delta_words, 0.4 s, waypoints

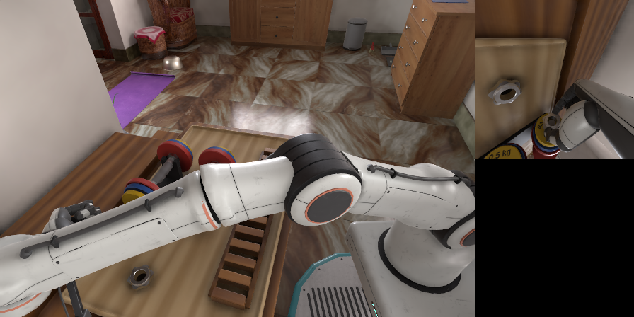R -283 512 394, 48 36 80, -81 53 25, 20, tips 21 38 176, 21 95 177, 9 64 89, -15 61 80, -31 59 73. Base. Camera 596, -3 65 76, 100 4 0

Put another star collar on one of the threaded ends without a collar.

R right 2 away 9 tipaway 3 tipleft 9 close 15t503531490i506471490m500500500r500500500l501500500 B500500500
